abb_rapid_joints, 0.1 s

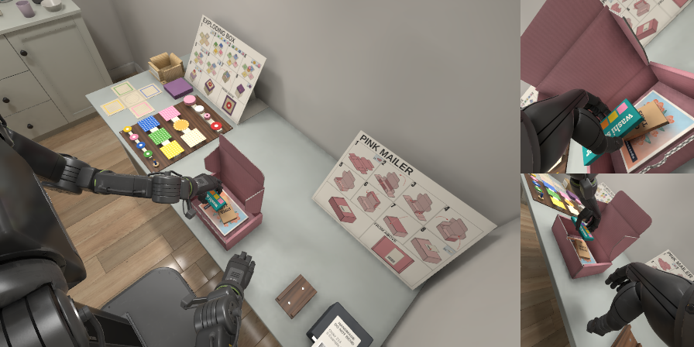R joints -18 69 -30 132 14 -33 38, 333 -213 128, 12 7 -99, 84 52 14, 64, tips 13 1 104, 17 77 105, 3 77 105, -11 78 102, -24 79 90. L joints 9 15 -51 109 -20 -77 55, 434 32 98, 13 3 -99, -99 -1 -13, 37, tips 13 -14 105, 17 -63 105, 3 -63 105, -10 -64 102, -24 -60 92. Torso joints 861. Base. Camera 233 -365 858, 41 39 -82, 74 -67 5
T_ROB_R: MoveAbsJ [-17.7,68.8,-29.7,132.4,13.5,-33.3,38.0], vmax, fine, tool0;
T_ROB_R: g_MoveTo 64.1;
T_ROB_R: Set_thumb [12.9,0.6,104.4];
T_ROB_R: Set_index [17.4,77.1,105.4];
T_ROB_R: Set_middle [3.5,77.5,105.2];
T_ROB_R: Set_ring [-10.7,77.8,102.0];
T_ROB_R: Set_little [-23.7,79.0,89.9];
T_ROB_L: MoveAbsJ [9.4,15.3,-50.7,108.8,-19.6,-77.0,54.5], vmax, fine, tool0;
T_ROB_L: g_MoveTo 36.7;
T_ROB_L: Set_thumb [13.4,-13.8,104.5];
T_ROB_L: Set_index [17.4,-62.7,105.5];
T_ROB_L: Set_middle [2.9,-63.5,105.4];
T_ROB_L: Set_ring [-10.2,-63.6,102.5];
T_ROB_L: Set_little [-23.5,-59.8,92.2];
Set_torso [861.2];
Set_base [0.0,0.0,0.0];

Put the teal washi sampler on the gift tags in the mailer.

T_ROB_R: MoveAbsJ [-17.6,68.7,-29.7,132.4,13.6,-33.3,37.9], vmax, fine, tool0;
T_ROB_R: g_MoveTo 64.5;
T_ROB_R: Set_thumb [13.0,0.7,104.5];
T_ROB_R: Set_index [17.3,77.4,105.4];
T_ROB_R: Set_middle [3.5,77.1,105.1];
T_ROB_R: Set_ring [-10.5,77.2,101.9];
T_ROB_L: MoveAbsJ [13.6,7.8,-50.6,96.6,-17.5,-76.9,52.4], vmax, fine, tool0;
T_ROB_L: g_MoveTo 21.8;
T_ROB_L: Set_thumb [13.4,-32.7,100.5];
T_ROB_L: Set_index [17.8,-52.4,103.5];
T_ROB_L: Set_middle [3.2,-59.6,104.4];
T_ROB_L: Set_ring [-10.2,-60.5,101.7];
T_ROB_L: Set_little [-23.5,-59.7,92.2];
Set_base [0.0,-0.2,0.0];
